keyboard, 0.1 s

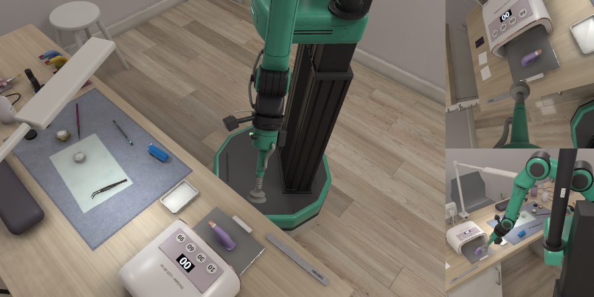R 77 701 401, -9 84 -54, -49 43 76, 40. Camera 812, 0 79 62, 100 0 0

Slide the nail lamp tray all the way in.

> f9
